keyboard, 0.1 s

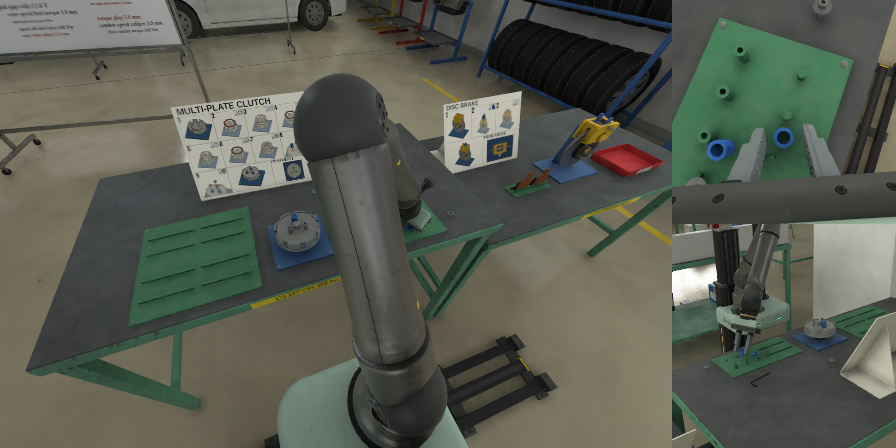R 232 602 525, 33 89 32, 70 0 -72, 37. Base. Camera 626, 0 75 66, 100 0 0

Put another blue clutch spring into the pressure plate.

> x37
